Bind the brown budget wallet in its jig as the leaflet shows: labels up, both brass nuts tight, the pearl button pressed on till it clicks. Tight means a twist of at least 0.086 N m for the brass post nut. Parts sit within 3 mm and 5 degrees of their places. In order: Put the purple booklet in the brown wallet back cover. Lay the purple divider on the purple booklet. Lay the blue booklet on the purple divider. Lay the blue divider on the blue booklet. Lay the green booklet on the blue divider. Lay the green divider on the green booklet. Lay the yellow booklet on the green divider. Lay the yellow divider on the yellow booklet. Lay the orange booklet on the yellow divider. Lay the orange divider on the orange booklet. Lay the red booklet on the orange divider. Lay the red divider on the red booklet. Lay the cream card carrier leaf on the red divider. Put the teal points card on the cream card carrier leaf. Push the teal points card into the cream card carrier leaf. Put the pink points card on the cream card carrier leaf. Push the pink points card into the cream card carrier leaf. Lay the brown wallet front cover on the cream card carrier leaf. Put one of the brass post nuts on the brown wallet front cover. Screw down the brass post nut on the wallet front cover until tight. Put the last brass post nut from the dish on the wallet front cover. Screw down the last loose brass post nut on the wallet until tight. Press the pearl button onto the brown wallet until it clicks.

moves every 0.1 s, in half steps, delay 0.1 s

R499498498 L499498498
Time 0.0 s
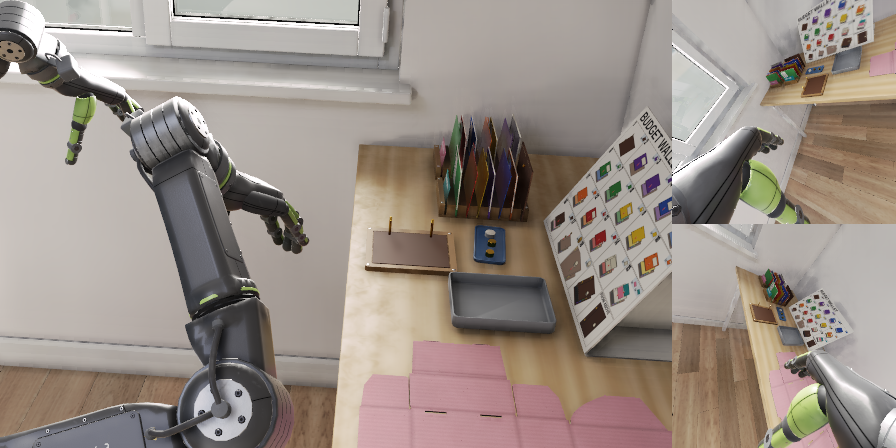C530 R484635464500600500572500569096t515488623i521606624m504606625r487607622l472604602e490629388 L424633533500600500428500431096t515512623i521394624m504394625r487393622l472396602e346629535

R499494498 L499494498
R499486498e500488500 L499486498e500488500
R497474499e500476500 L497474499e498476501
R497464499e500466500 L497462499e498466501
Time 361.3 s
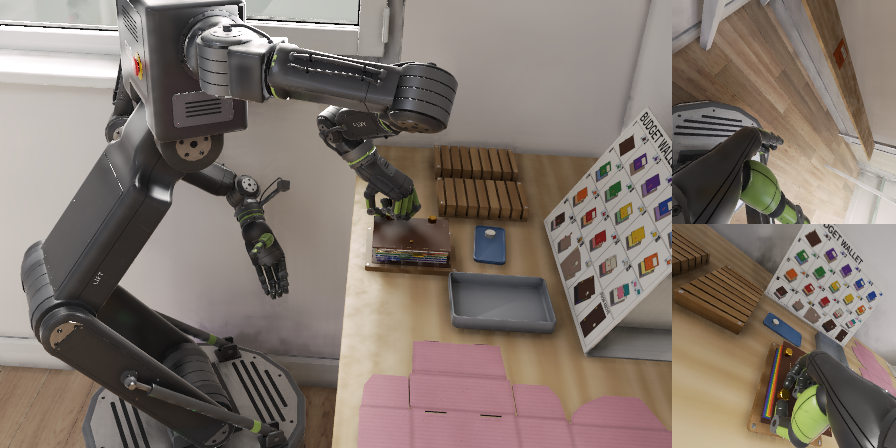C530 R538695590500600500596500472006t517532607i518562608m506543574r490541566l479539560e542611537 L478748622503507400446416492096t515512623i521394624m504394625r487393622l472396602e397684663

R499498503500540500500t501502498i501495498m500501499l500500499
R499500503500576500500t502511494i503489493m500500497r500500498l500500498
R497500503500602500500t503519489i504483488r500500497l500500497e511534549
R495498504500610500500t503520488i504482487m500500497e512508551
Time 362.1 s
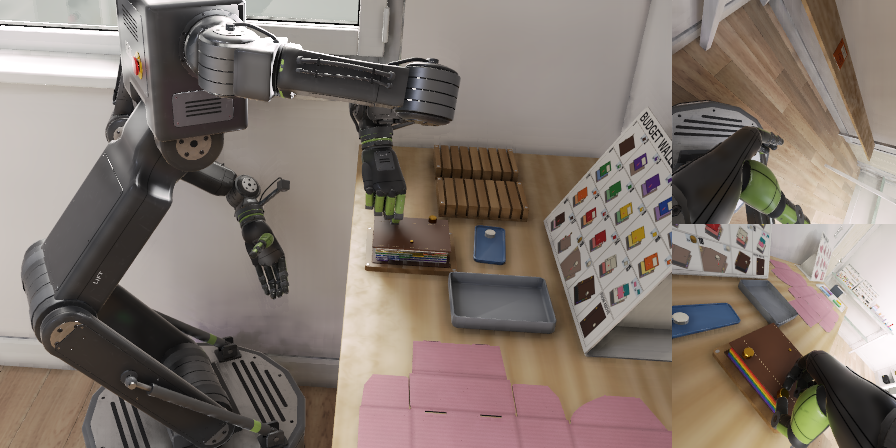C530 R537695590500600500514500401002t518534606i518559608m506543569r490541561l479539555e545615551 L478748622503507400446416492096t515512623i521394624m504394625r487393622l472396602e397684663

R501498504501612502500t501515491i503484490m500500497l500500498
R501498504501612502500t501514492i503485491m500500497r500501497l500500498
R501498504502612499500t501513492l500501498
R501498502502610499500t501513493i502486492m500501498r500501498
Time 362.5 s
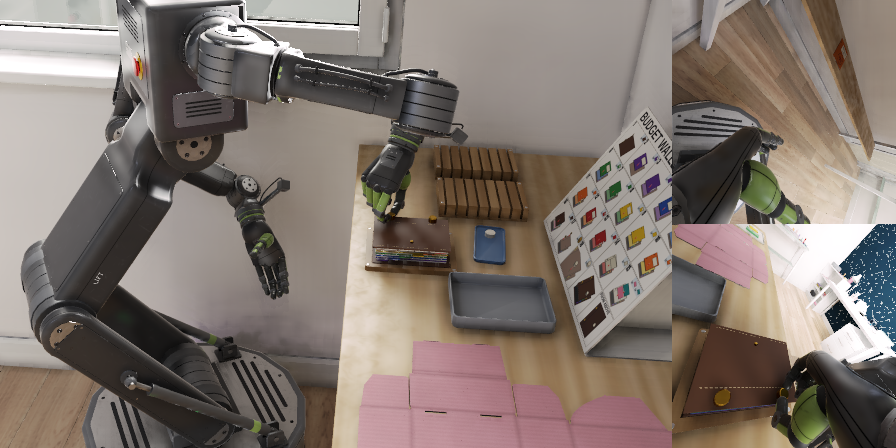C530 R537695591499600499428499430003t518534606i519559608m506543565r490541558l479540553e543619544 L478748622503507400446416492096t515512623i521394624m504394625r487393622l472396602e397685663

R503498501502610499500t501512493l500501499
R503498501500610500500i501487492m500501499r500501499l500501499
R502498499500612500500
R502498499502610499500t500511494i502488493
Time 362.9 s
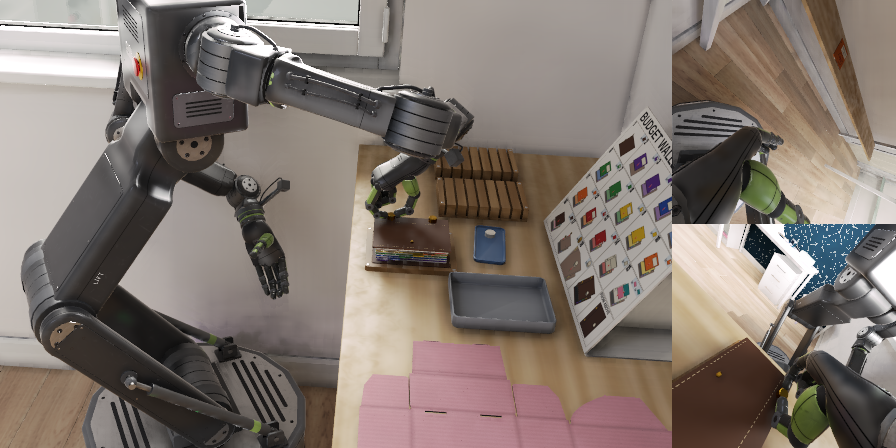C530 R538695591499600499400499496003t518534606i518559608m506544563r490542556l478541551e540620533 L478748622503507400446416492096t515512623i521394624m504394625r487393622l472396602e397685663

R502498499502610499500
R502498499499612498500
R499498498499608498500
R499500498500600500500
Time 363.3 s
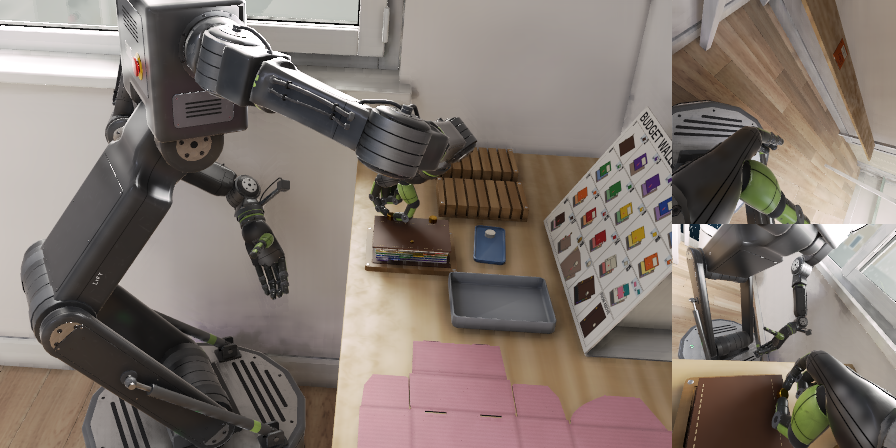C530 R539695591499600500430500571003t518534606i518559608m506545563r490543556l478542551e529619515 L478748621503507400446416492096t515512623i521394624m504394625r487393622l472396602e397685663

R499500498500588500500
R498498501501554497500
hold
hold
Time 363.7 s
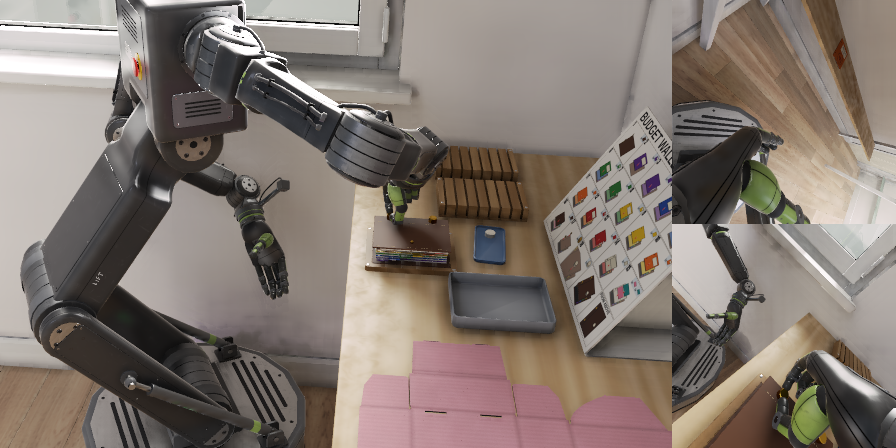C530 R539695591500600500484500599003t517533606i518559608m506545563r490543556l478542551e520616504 L478748621503507400445417492096t515512623i521394624m504394625r487393622l472396602e397685663

hold
R498498501500492500500t501506497i501494497
R498498501500478500500t499500500i500499500
R499498503500448500500t500498500i500502500
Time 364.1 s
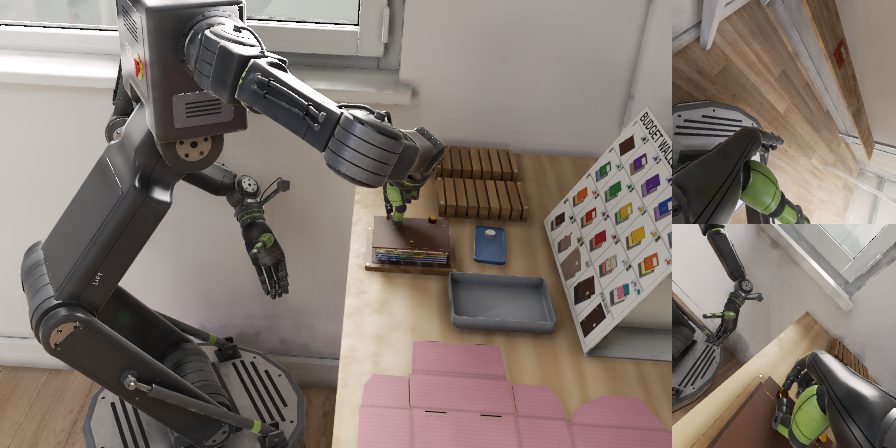C530 R539695591500600500482500598003t517534606i518559608m506545563r490543556l478542551e520616505 L478748621503507400446416492096t515512623i521394624m504394625r487393622l472396602e397685663

R497496503500420500500t500495500i500504499e545506549
R498496505500404500500t500494501i499506499m500499503r500499502l500499501
R500496504499398498500t500495500m500500506r500499504l501497503
R497498503499396498500t500499500m500498507l501498505
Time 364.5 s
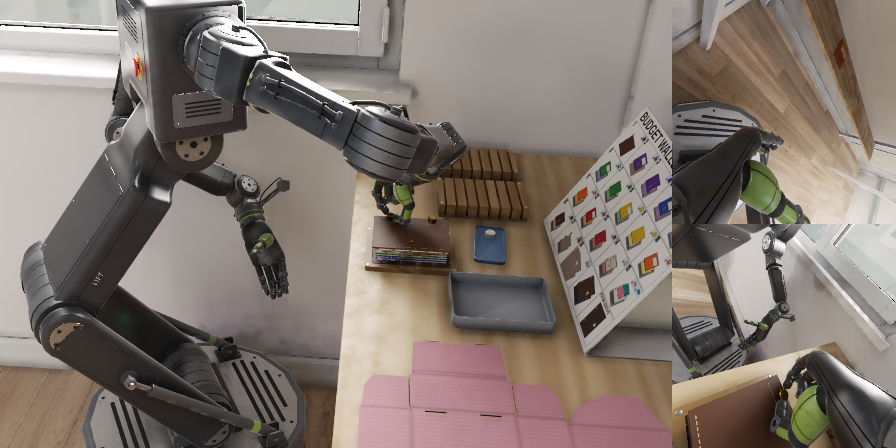C530 R538694591500600501428499570011t517528607i518564608m506544565r490542557l478541551e531619517 L478748621503507400446416492096t515512623i521394624m504394625r487393622l472396602e397685663

R497498503499396498500m500500506r500499507
R498498501497398499500m500500505r500499505l500500502
R498498501497398499500t500501500r500499505l500500502
R498500501497398499500m500500502
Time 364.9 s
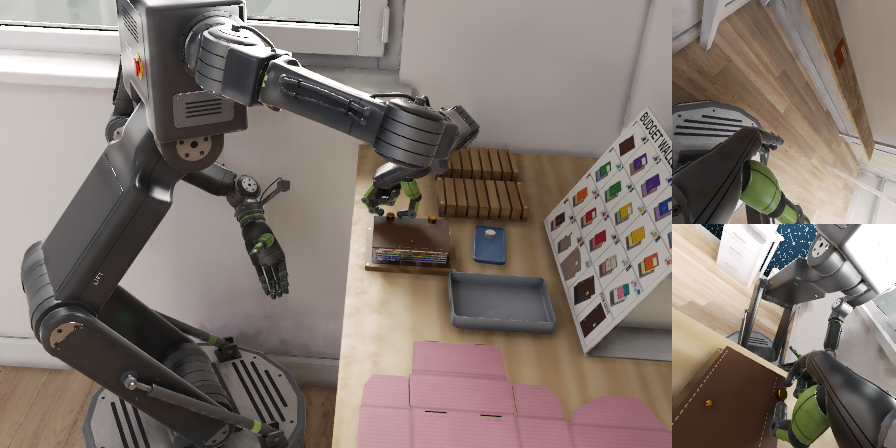C530 R538694591500600501400500500012t517528607i517566608m506543572r490540564l479539556e539621533 L478748622503507400446416492096t515512623i521394624m504394625r487393622l472396602e397685663

R497500499499398498500m500500501l500500502e525492568
R497498499499398498500m500500501l500500502
R497498499499396498500
R497498499499398498500l501500502
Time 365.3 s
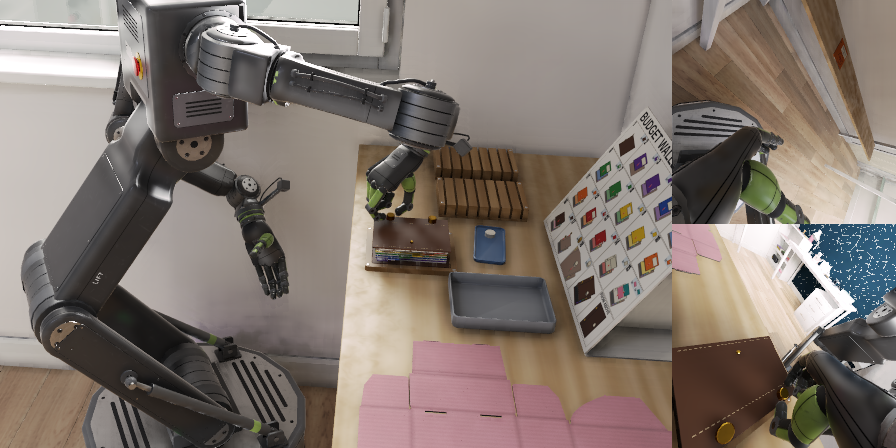C530 R538694591499600501422500438012t517528607i517566608m506543574r490540566l478539558e543619543 L478748622503507400446416492096t515512623i521394624m504394625r487393622l472396602e397684663

R497498499499398496500e512468540
R499498498499398498500
R499498498499400498500e506472519
R499500496499398498500
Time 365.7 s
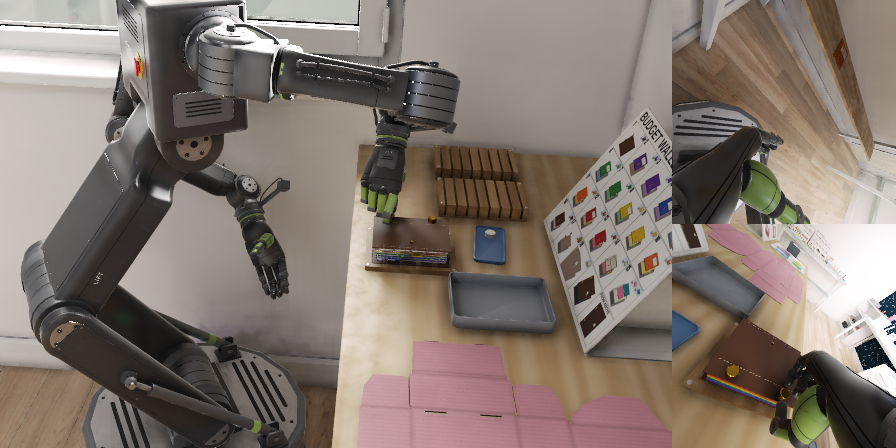C530 R538694590500600501497501400012t517528607i517566608m506543574r490540566l479539560e545613551 L478748622503507400446416493096t515512623i521394624m504394625r487393622l472396602e397685663

R499498498499398498500
R501500497500400500500
R501500497500400500500
R502500499499400498500i500499500
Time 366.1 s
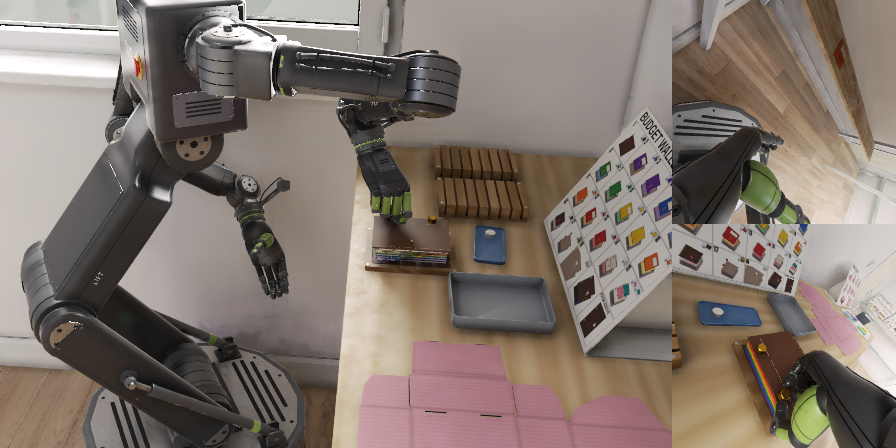C530 R538695590499600501567501426011t517528607i517566608m506543574r490540566l479539560e545609548 L478748622503507400446416492096t515512623i521394624m504394625r487393622l472396602e397685663

R500500500499402498500e482500429
R498498501500436500500e482512434
R500498500500476500500
R501498502
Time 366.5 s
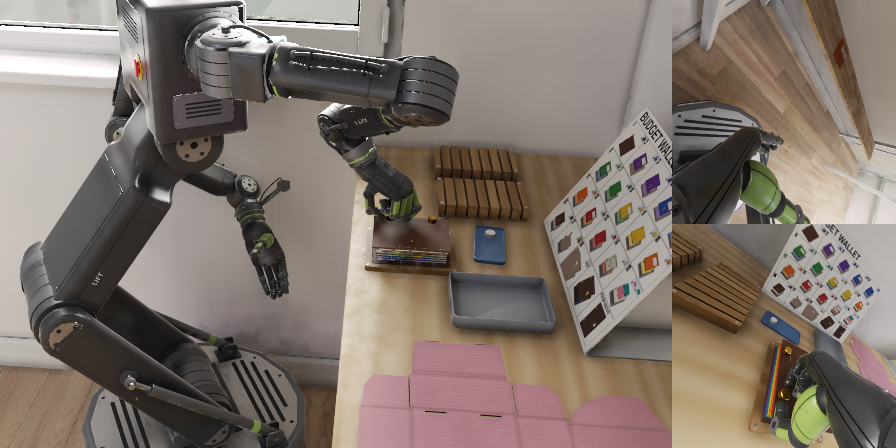C530 R538695590499600500597501474011t517528607i517566608m506543574r490540566l479539560e542609537 L478748621503507400445417492096t515512623i521394624m504394625r487393622l472396602e397685663

hold
Rt500504500i500495500
R500498500502504499500t500505500
R500498500502508499500i501495500
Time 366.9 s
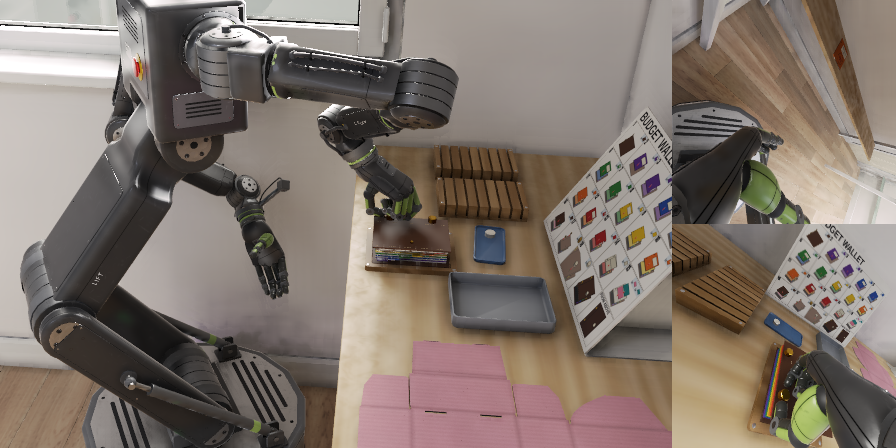C530 R538695590499600500597501475010t517529607i517565608m506543574r490540566l479539560e542609537 L478748622503507400446416492096t515512623i521394624m504394625r487393622l472396602e397685663

R498498501500516500500t500501500
R499498503498526501500t501503497i501495497m500500499r500500499l500500499
R499498503500558500500t501512493i502487492m500500497r500500497l500500498
R499498503500592500500t503521487i504480486l500500497
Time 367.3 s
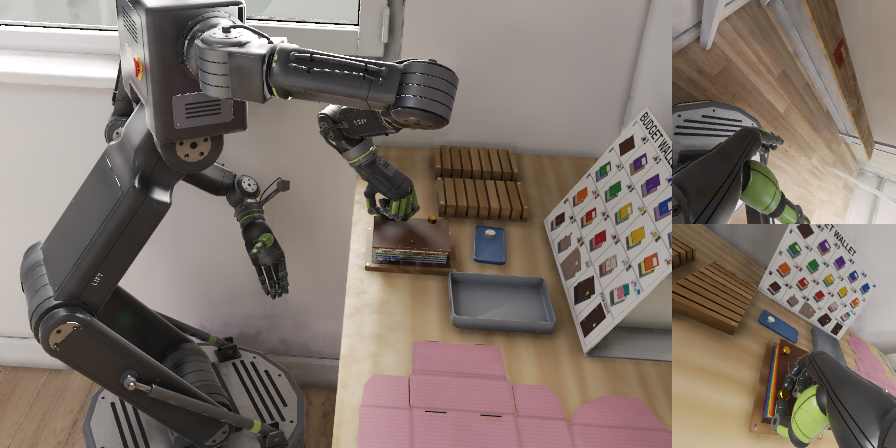C530 R538695590499600500593501464005t517532606i518560608m506543574r490540566l479539560e543610540 L478748621503507400446416492096t515512623i521394624m504394625r487393622l472396602e397685663

R497498503500608500500t503522487m500500497r500500497
R497498503498610501500t503523486i505479486m500500497r500500497l501501497e507514545
R497498503498610501500t503522487i504479487m500500497r500500497e508486542
R498498505500610500500t503520488i504480488m500500497r500500497l501501498e504488522
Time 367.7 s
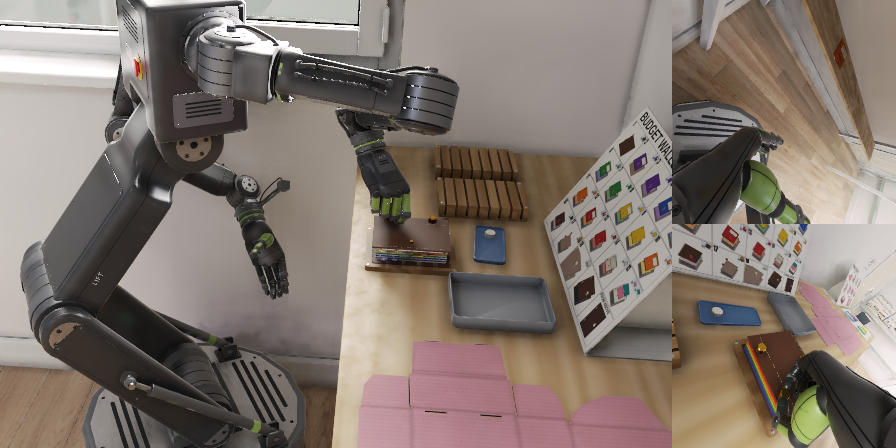C530 R538695590500600500543500410003t518534606i519560607m506543570r490540562l479539556e545616549 L478748622503507400446416492096t515512623i521394624m504394625r487393622l472396602e397685663

R498500505500612500500t503519489i504481488m500500497r500500497l500500498
R499500503501612502500t502517490i503483489m500500497l500500498
R500500504503612501500t502515491i503484490m500500497r500501497l500500498
R500500504502610499500t502514492i503485491l500501498e491510461
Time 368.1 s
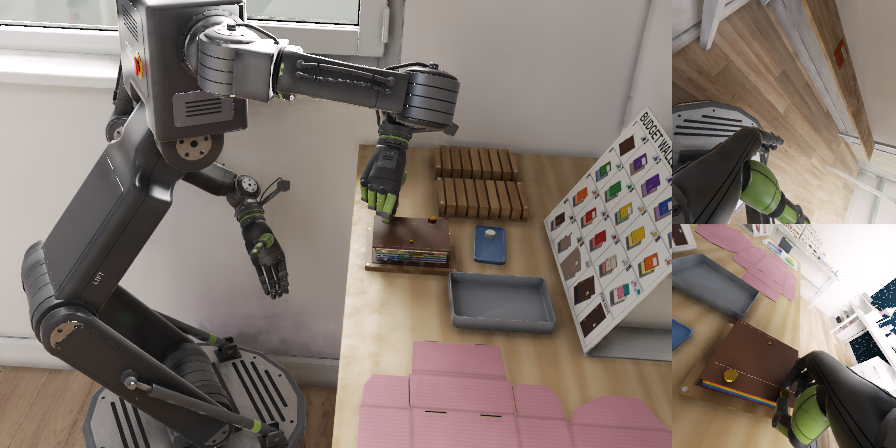C530 R537695591500600500453499412003t518534606i519559608m506543566r491540559l479540553e544617547 L478748622503507400446416492096t515512623i521394624m504394625r487393622l472396602e397684663

R501500504502610499500i502486492m500501498
R501500504500610500500t501513493r499501499
R501500504500610500500i503487492m500501499l500501499
R501500502502610499500t501512493m500501499r499501499
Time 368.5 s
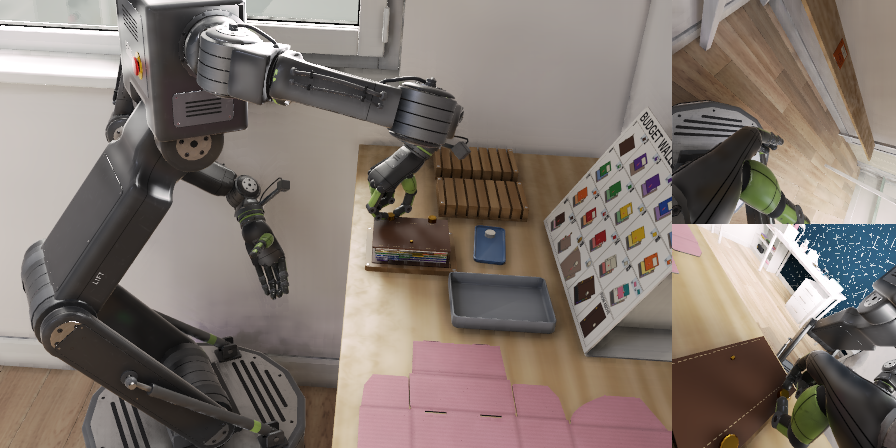C530 R538695591500600500406500466003t518534606i518559608m506544563r490541557l479541552e542618539 L478748621503507400446416492096t515512623i521394624m504394625r487393622l472396602e397684663

R503500501502610499500r500502499
R502500499500610500500
R502500499500610500500t502513493i499487492
R501500497500608500500
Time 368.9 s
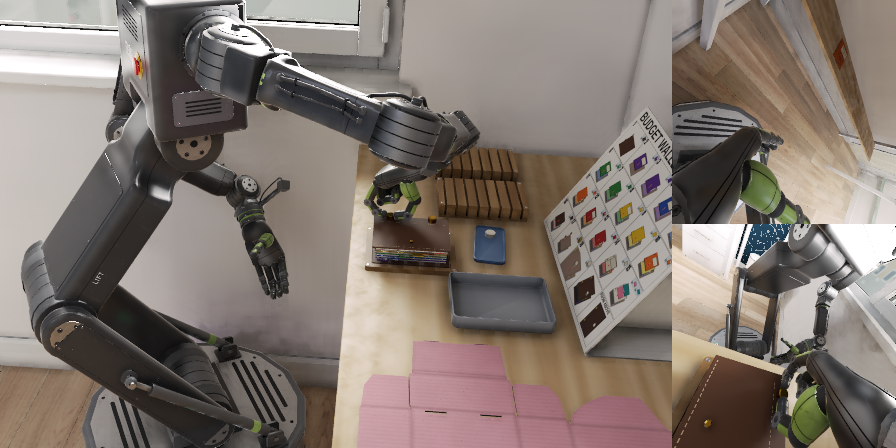C530 R538695591500600500411500546003t517534606i522559607m506545562r490543556l478542551e534619522 L478748622503507400446416492096t515512623i521394624m504394625r487393622l472396602e397684663

R501500497500604500500
R501500497499596498500
R499500498499572498500
R497500499500534500500
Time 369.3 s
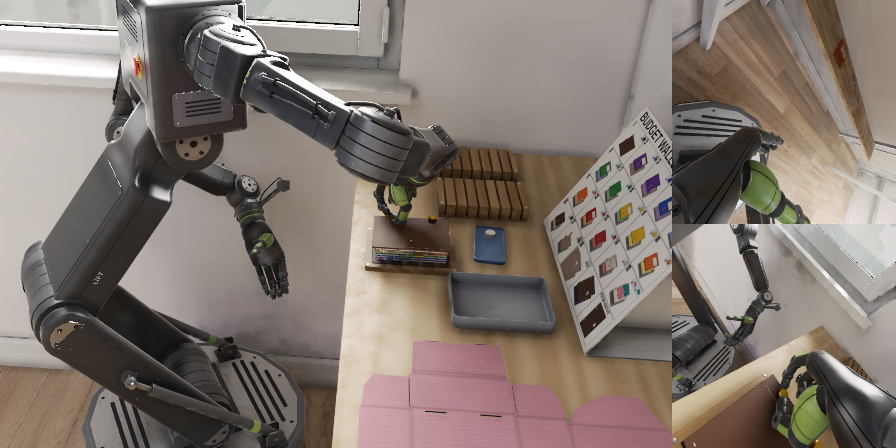C530 R539695591500600500470500595003t518534606i522559607m506545562r490543556l478542551e522616507 L478748621503507400445417492096t515512623i521394624m504394625r487393622l472396602e397684663

hold
hold
R498500501499490498500t502510495i498489494
R498500501499478498500t501504498i499496498
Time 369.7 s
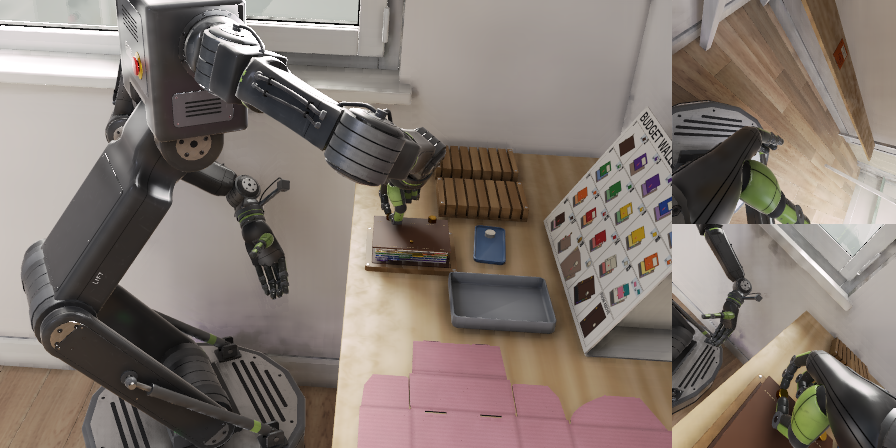C530 R539695591499600500485500599003t517534606i522559607m506545562r490543556l478542551e520616505 L478748622503507400446416492096t515512623i521394624m504394625r487393622l472396602e397684663

R499498503500446500500t500499500i501501500
R500496504500414500500t500497500i503503500
R498496505500400500500t499495500i501504499e552512561
R498498505500398500500i501504500
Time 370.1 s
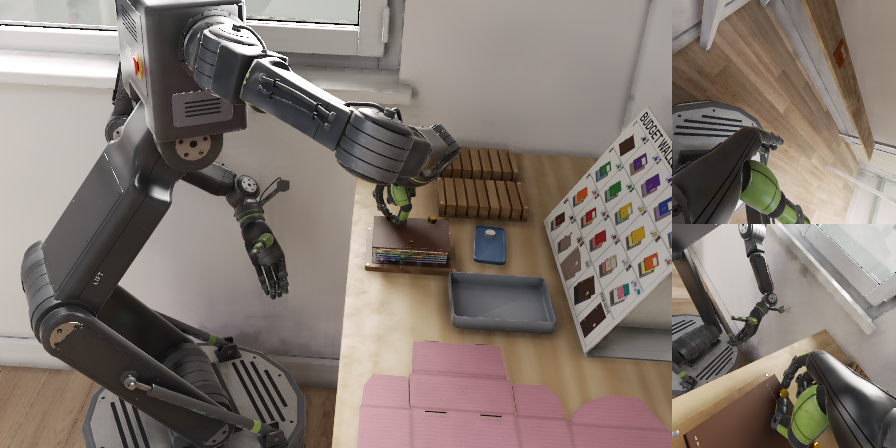C530 R539695591500600500449500586006t518532606i522561608m506545562r490543556l478542551e525618510 L478748621503507400445417492096t515512623i521394624m504394625r487393622l472396602e397684663

R497498503500396500500i500503500m500499503r500499502l500499501
R497496503499396498500i498502500m500499506r500497503l501497503e547506578
R497496503499398498500i497501500r500499505l500499504
R496498501497396499500i496501500m500500506r500499503l500499503
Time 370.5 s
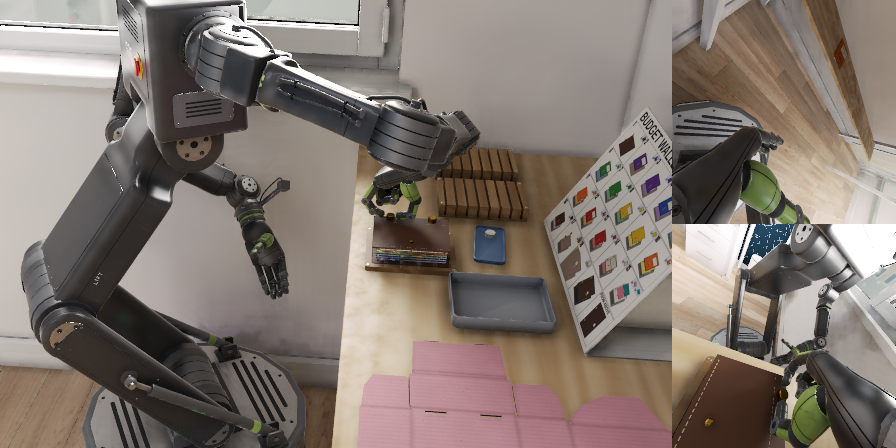C530 R538695591500600501404500526011t517529606i522565607m506544565r490542557l478541552e536620525 L478748622503507400446416492096t515512623i521394624m504394625r487393622l472396602e397684663

R497500499497396499500m500500506r500501505l500501504e531496576
R497498499499398498500r500499505l501499504
R497498499499398498500r500499505l501499504
R497498499499398498500m500500501
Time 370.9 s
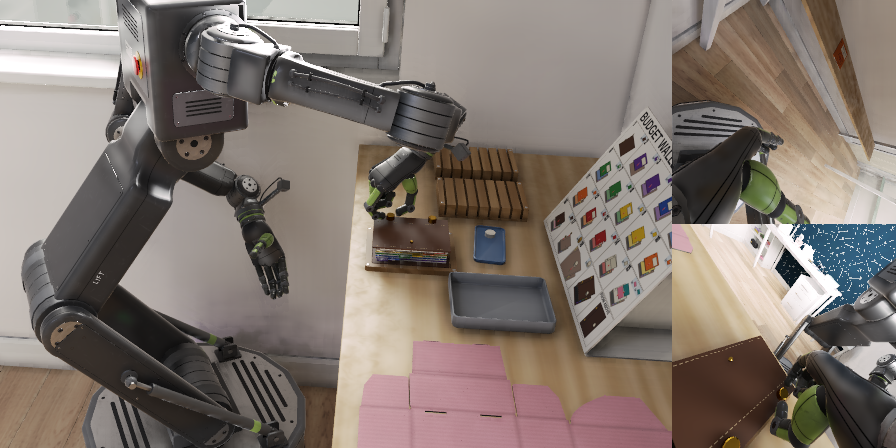C530 R538695591499600501417500444011t517529606i518566607m506544573r490541564l479539558e543619543 L478748622503507400446416492096t515512623i521394624m504394625r487393622l472396602e397684663

R497498499499398498500e512488545
R497498499499398498500
R499498498499398498500m500500501
R499498498499398498500
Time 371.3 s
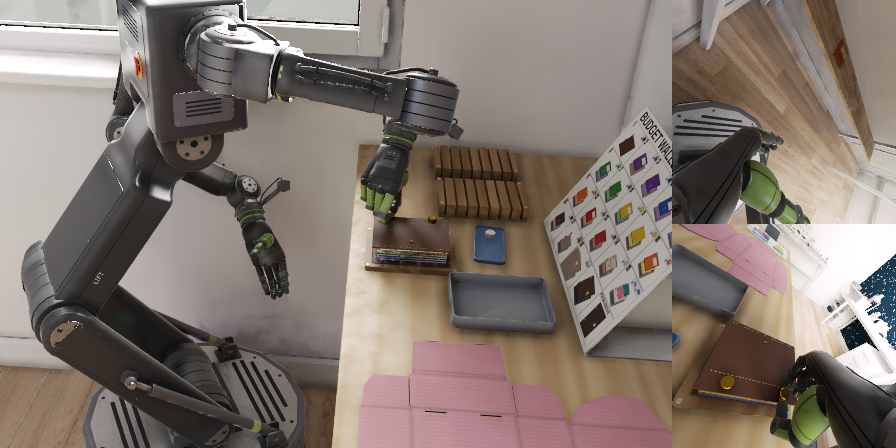C530 R537695591499600501471500404011t517529606i518566607m506544574r490540566l479539559e545617549 L478748622503507400446416492096t515512623i521394624m504394625r487393622l472396602e397684663

R499498498499398498500e503478507
R499498498499398498500
R501500497500400500500
R501502497500400500500
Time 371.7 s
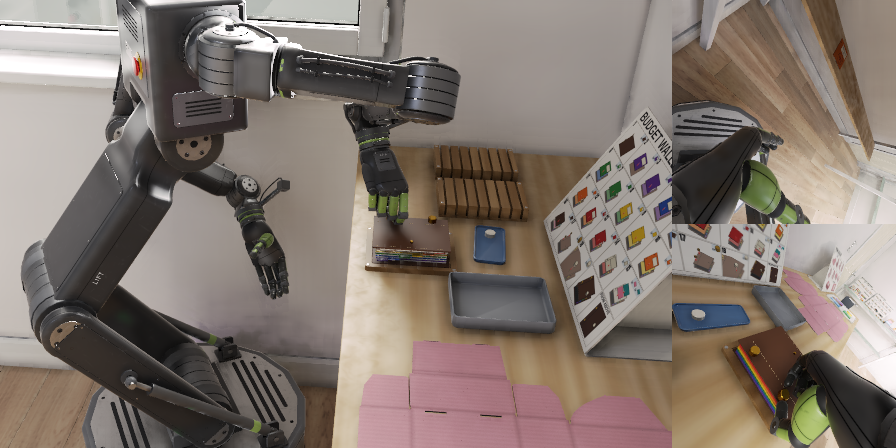C530 R538695590500600500546500411011t517529606i518566607m506544574r490540566l479539559e545613550 L478748622503507400446416492096t515512623i521394624m504394625r487393622l472396602e397684663

R502500499499400498500
R500498500499406498500e481492432 Le499500498
R500498500500440500500
R500498500
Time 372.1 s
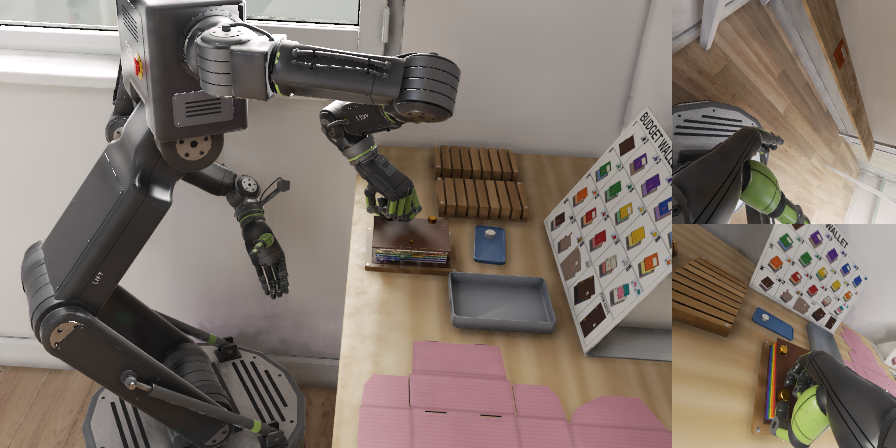C530 R538695590499600499596500471011t517529606i518566607m506544574r490540566l479539559e542609538 L478748622503507400446416492096t515512623i521394624m504394625r487393622l472396602e397684663

hold
hold
hold
hold
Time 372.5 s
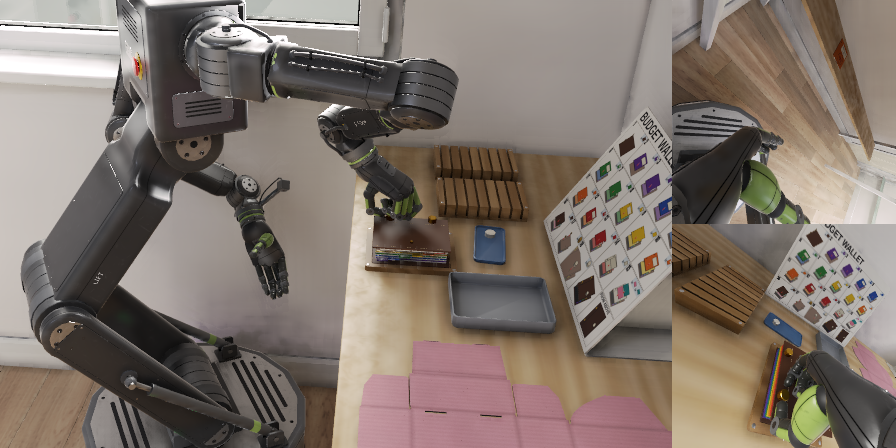C530 R538695590499600500597500475011t517529606i518566607m506544574r490540566l479539559e542609537 L478748622503507400446416492096t515512623i521394624m504394625r487393622l472396602e397684663

hold
R502498499
hold
hold
R498500501
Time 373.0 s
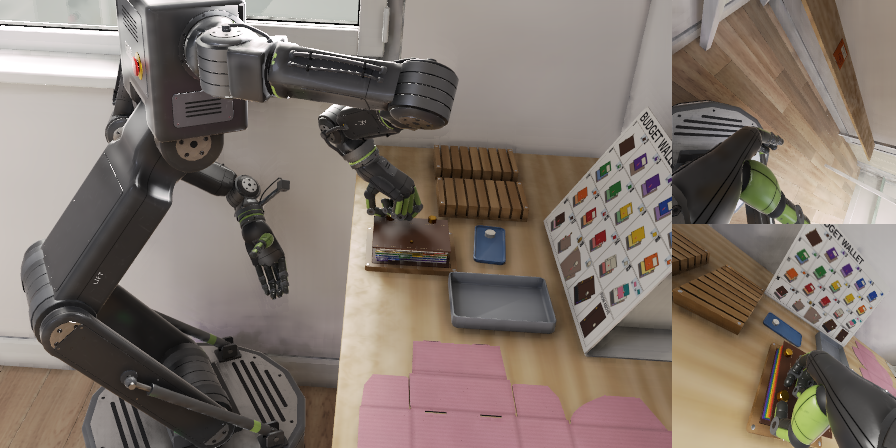C530 R538695590499600500597500474011t517529606i518566607m506544574r490540566l479539559e542609537 L478748622503507400446416492096t515512623i521394624m504394625r487393622l472396602e397684663

hold
Rt500505500i500495500
R498498501500504500500
R498498501500512500500
R501498502500520500500t501497500i501495500
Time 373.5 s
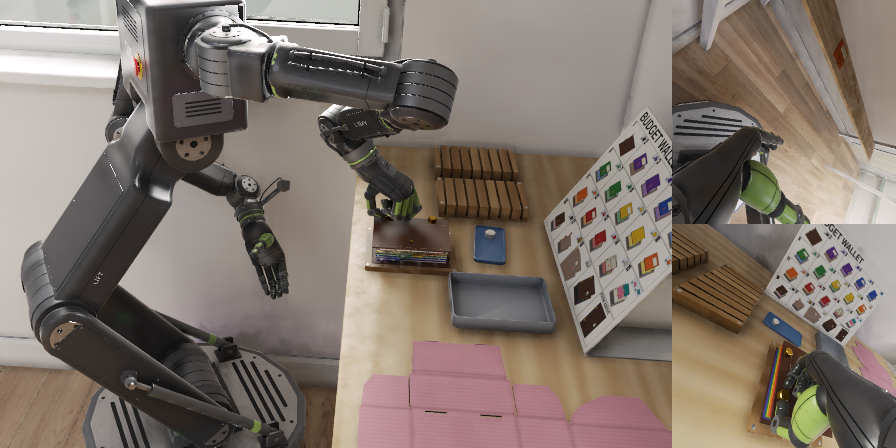C530 R538695590499600500596501473007t517531606i518563608m506544574r490540566l479539559e542609537 L478748622503507400446416492096t515512623i521394624m504394625r487393622l472396602e397684663

R501498502500544500500t501503498i501495498m500500499r500500499
R498498501500580500500t502511495i502489494m500500497r500500497l500500498
R497498503500602500500t502515493i502489493l501500497
R495498504500610500500t502516492i503487492m500500497r500500497e509518548
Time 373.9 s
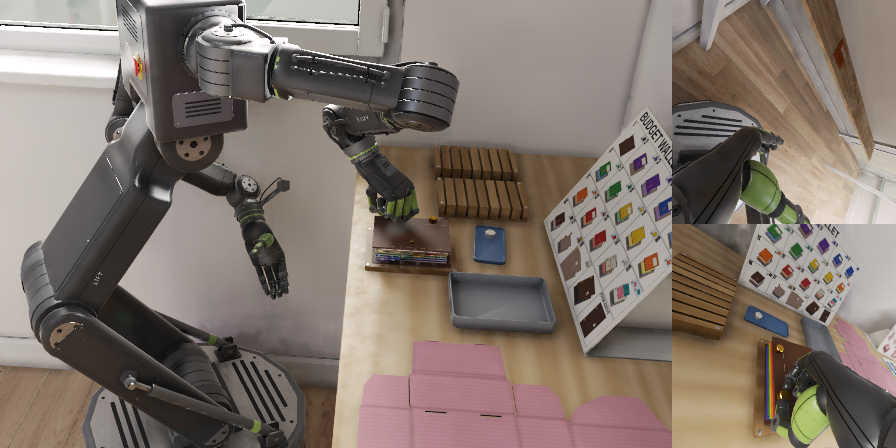C530 R538695590500600501581501441004t517532606i518559607m506544573r490540565l479539559e544613543 L478748621503507400446416492096t515512623i521394624m504394625r487393622l472396602e397684663

R497500503498612501500t502517491i503486491m500500497r500500497l501501497e510492546
R497498503498612501500t502517490i504484490m500500497r500500497e506492530
R500498504500610500500t502521488i504480488m500500497r500500497l500500498
R499500503503610501500t502520488i504481488m500500497r500500497l500500498
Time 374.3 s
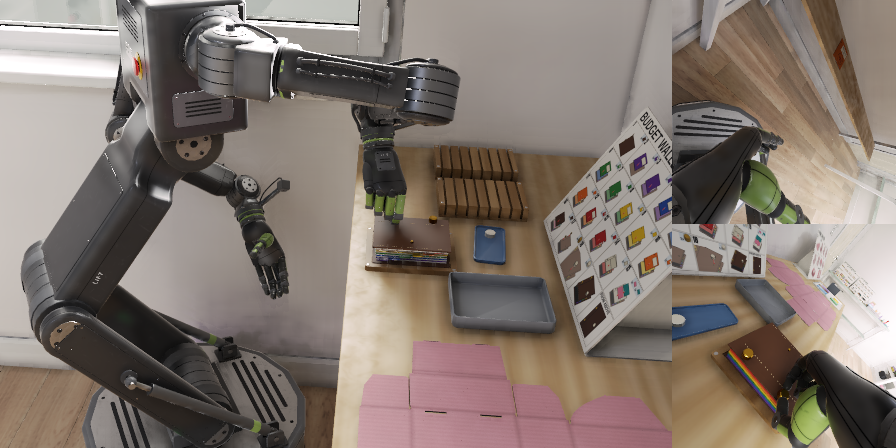C530 R538695590500600500501500400003t518534606i518559607m506544569r490540561l479540555e545615551 L478748622503507400446416492096t515512623i521394624m504394625r487393622l472396602e397684663

R501500502503610501500t502518489i504482489m500500497l500500498
R501500504500610500500t502517490i503483490m500500497r500501498l500501498e491510463
R501500504500610500500t502516491i503485491m500500497
R501500504500612500500t501514492r499501498l500501499
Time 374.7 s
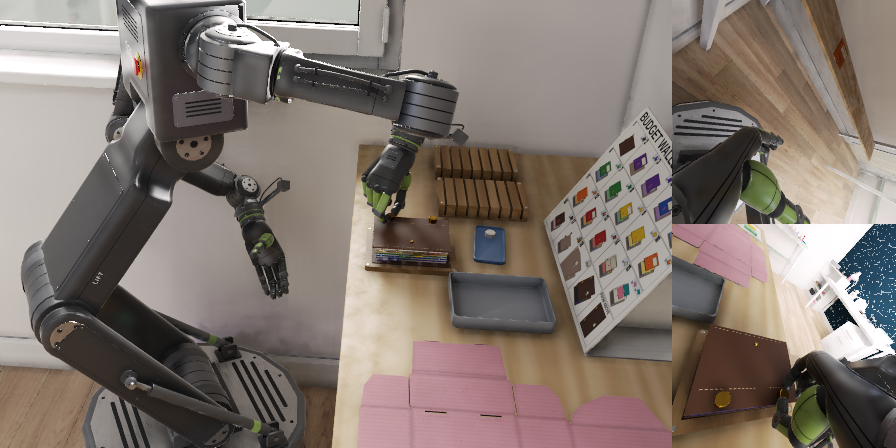C530 R538695591500600499427500431003t518534606i519559608m506544565r491540558l479540552e543618544 L478748622503507400446416492096t515512623i521394624m504394625r487393622l472396602e397684663

R503500501502612499500i502486492m500501498r499501499l500501499
R503500501502610499500t501513493i503487493
R502500499500610500500r500502499l500501499
R502500499500610500500t502512494
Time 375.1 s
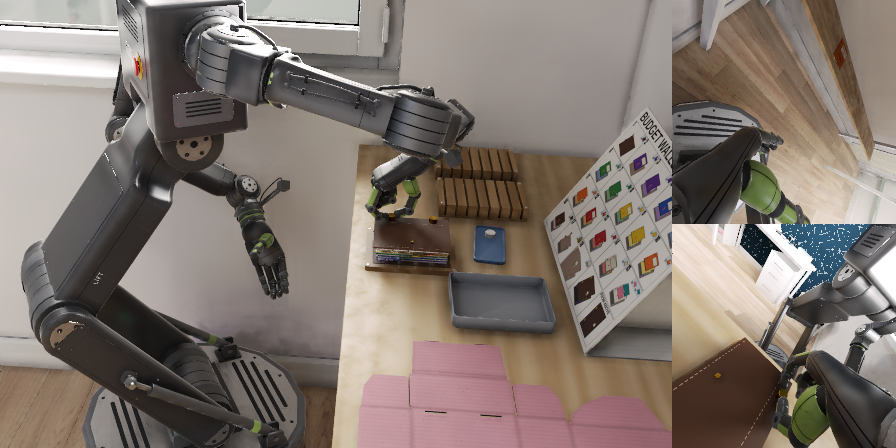C530 R538695591500600500400500498003t517534606i525558608m506545563r490541557l478541551e539620532 L478748622503507400446416492096t515512623i521394624m504394625r487393622l472396602e397684663

R501500497500610500500i495489493
R501500497500610500500t503512494
R499500498501606497500t504511494
R502500499501600497500i501489494
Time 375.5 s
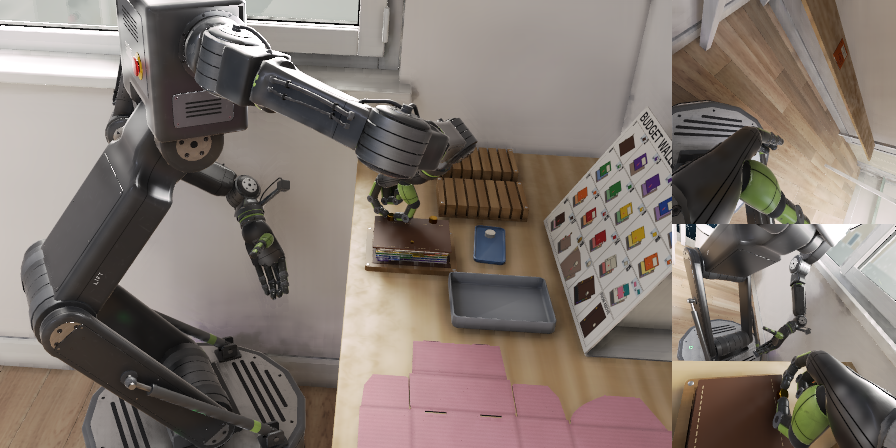C530 R539695591499600499431500572003t517534606i519559608m506545563r490543556l478542551e529619515 L478748621503507400446416492096t515512623i521394624m504394625r487393622l472396602e397684663

R502500499500586500500t502510495
R500500500500550500500
R498500501500516500500
R498500501500502500500
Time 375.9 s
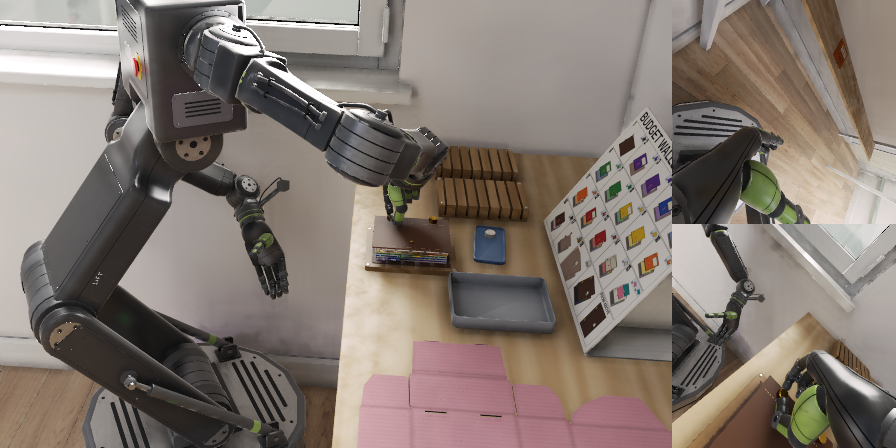C530 R539695591500600500484500599003t518534606i519559608m506545563r490543556l478542551e520616505 L478748621503507400445417492096t515512623i521394624m504394625r487393622l472396602e397684663

hold
R498500501500498500500t501507497i501492496
R498500501500492500500t500502499i500498499
R498500501500476500500t500499500i500501500
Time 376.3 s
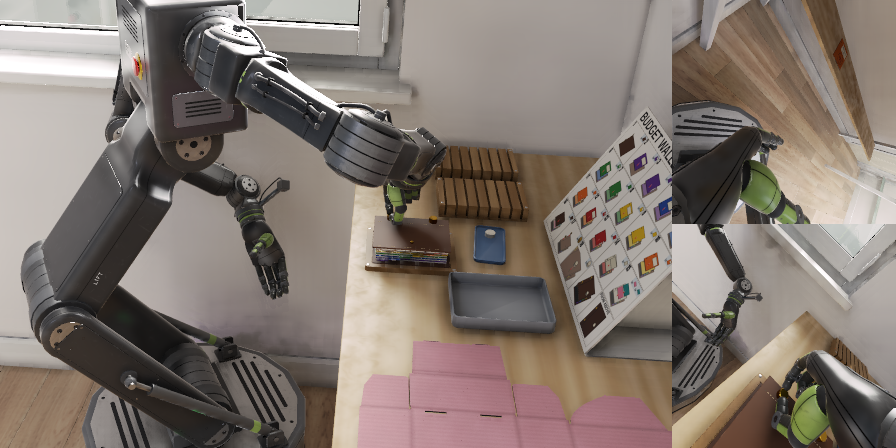C530 R539695590500600500484500599003t518534606i518559608m506545563r490543556l478542551e520616504 L478748622503507400446416492096t515512623i521394624m504394625r487393622l472396602e397684663

R499498503500444500500t500496501i500503500
R498496505499416498500t500494501i500506499m500500501e545508549
R498498505500404500500t500493501i500506499m500499505r500498504l500499501
R500496504500398500500t499498500i499504500m500498507r500499504l501498505
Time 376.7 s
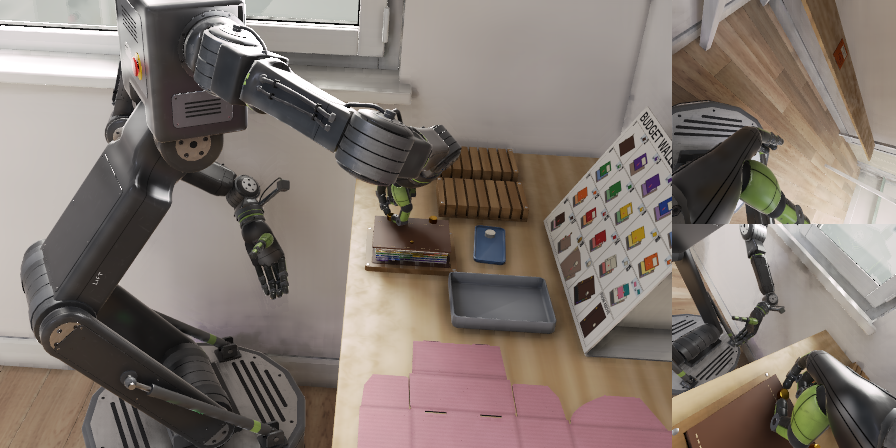C530 R539695591500600500448500586009t518530607i518563608m506545563r490543556l478542551e525618510 L478748621503507400446417492096t515512623i521394624m504394625r487393622l472396602e397684663

R497498503500398500500i499501500m500498508r500498507l500498504
R497498503499398498500m500500506l501499506
R496498501499396498500i500499500m500501504r500499505e543500580
R496498501499396498500r500500502l501500504
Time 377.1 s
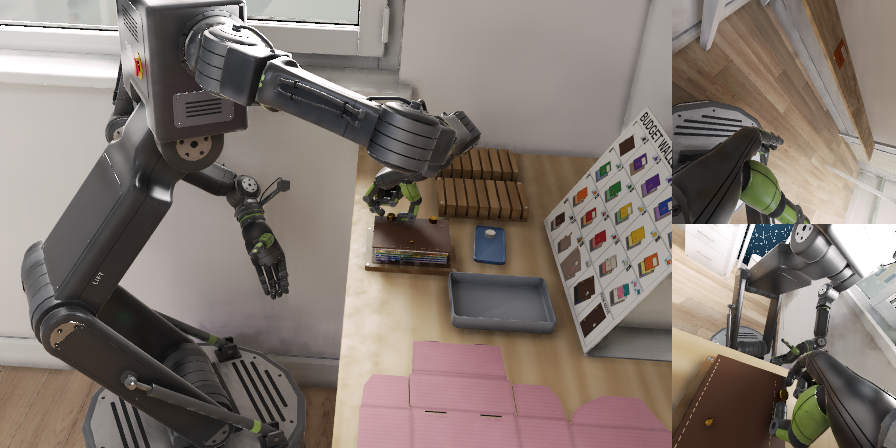C530 R538695591500600501404499527012t517528607i517566608m506543572r490540563l478540556e536620525 L478748622503507400446416492096t515512623i521394624m504394625r487393622l472396602e397684663

R498498501497398499500r500500502l500500502
R497498499497398499500m500500501
R497498499499398498500
R498498501499398498500
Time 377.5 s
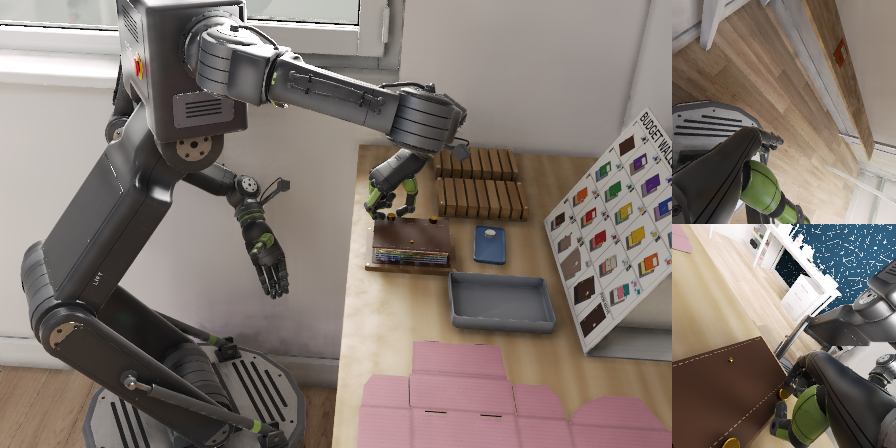C530 R538695591499600500412499452012t517528607i517566608m506544574r490540566l479539559e542620540 L478748622503507400446416492096t515512623i521394624m504394625r487393622l472396602e397685663

R497498499499396496500e512486545
R497498499501398497500e511466539
R499498498499398498500e510460535
R499498498499400498500
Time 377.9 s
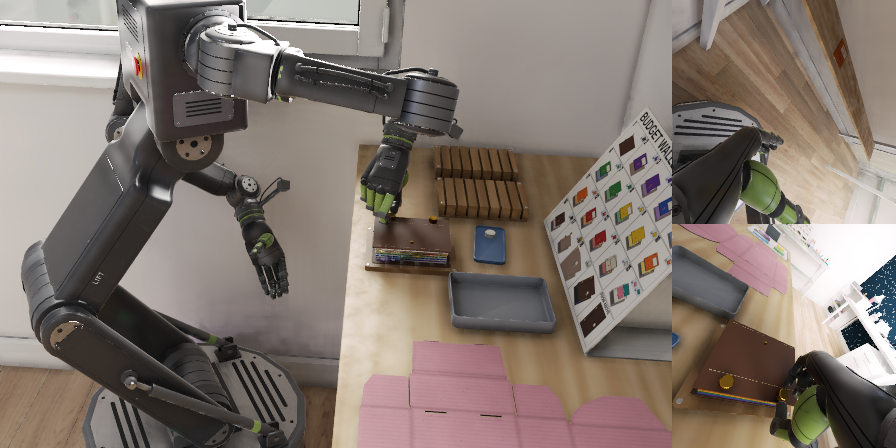C530 R538695590500600501471501404012t517528607i517566608m506544574r490540566l479539559e545616549 L478748622503507400446416493096t515512623i521394624m504394625r487393622l472396602e397684663

R499498498500398500500
R501498497500398500500
R501500497499398498500
R501500497499400498500
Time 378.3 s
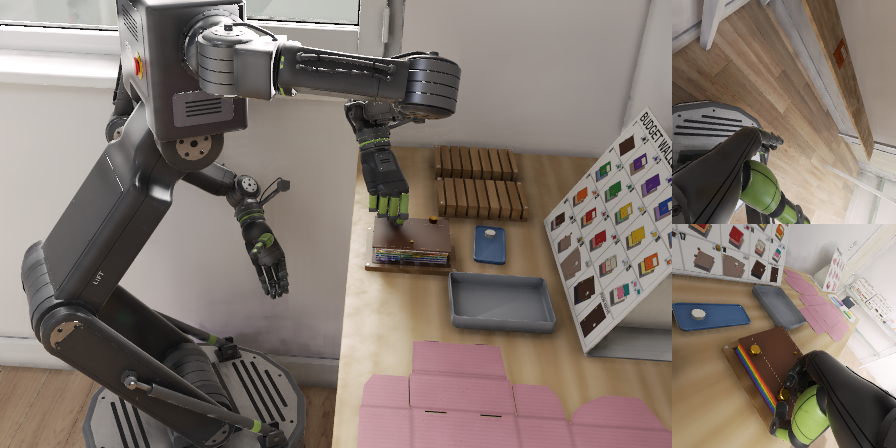C530 R538695590499600500546501411012t517528607i517566608m506544574r490540566l479539559e545611551 L478748622503507400446416492096t515512623i521394624m504394625r487393622l472396602e397684663

R500500500500400500500e491490445
R500500500500406500500e477510416 Le498500501
R500498500499440498500
Re491510473
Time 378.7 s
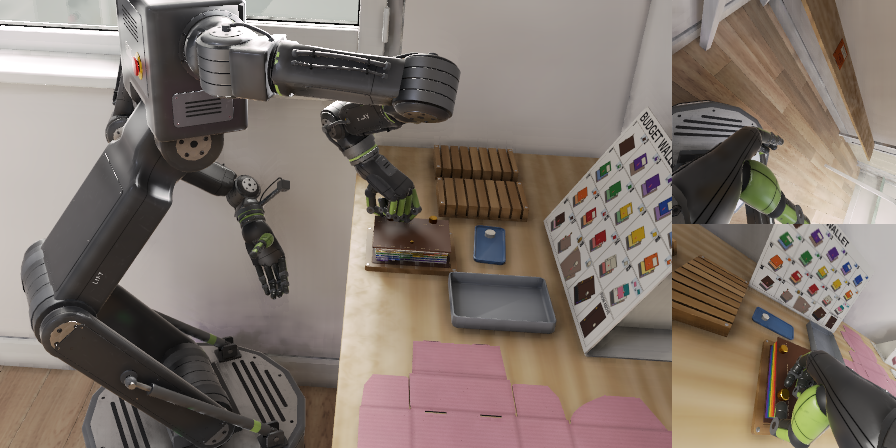C530 R538695590499600500594501466012t517528607i517566608m506544574r490540566l479539559e543609540 L478748622503507400446416492096t515512623i521394624m504394625r487393622l472396602e397684663

R501498502502498499500
hold
hold
R498498501500504500500t501505500i501495500
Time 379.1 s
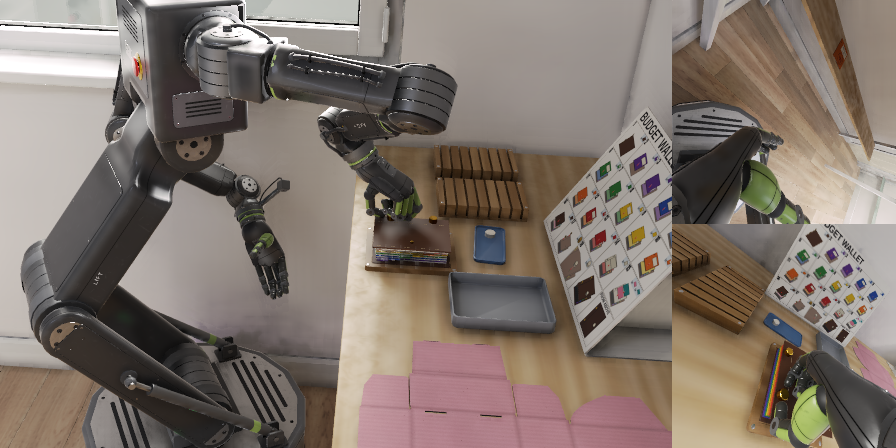C530 R538695590500600500597500475012t517528607i517566608m506544574r490540566l479539559e542610536 L478748622503507400446416492096t515512623i521394624m504394625r487393622l472396602e397685663

R498498501500508500500
R499498503500516500500i500495500
R499500503500530500500i500495500
R499500503500562500500t500497500i501495500
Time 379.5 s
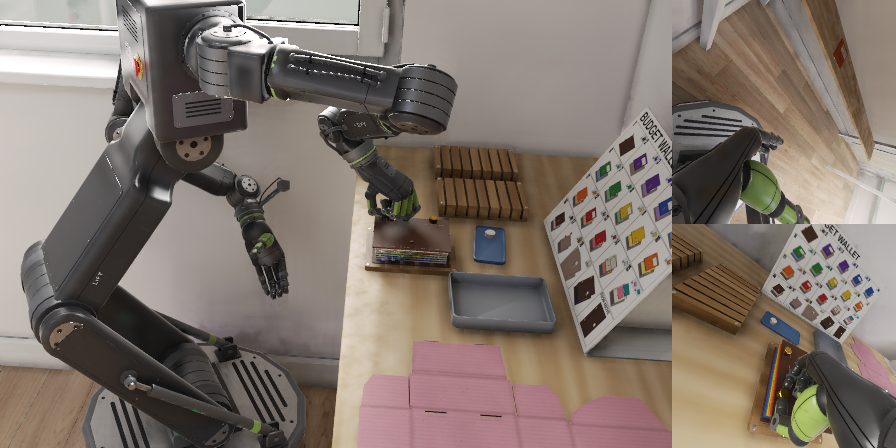C530 R538695590500600501595501469005t518532607i518561608m506544574r490540566l479539559e542611537 L478748621503507400446416492096t515512623i521394624m504394625r487393622l472396602e397685663

R499500503500592500500t501506496i502492496m500500499r500500499l500500499
R497500503498608501500t502517490i503485489m500500497r500500497l500500497e513516555
R495498504499612503500t503525484i504480484e512492556
R496496506500610500500t503523485m500500497r500500497l501501497e508488536
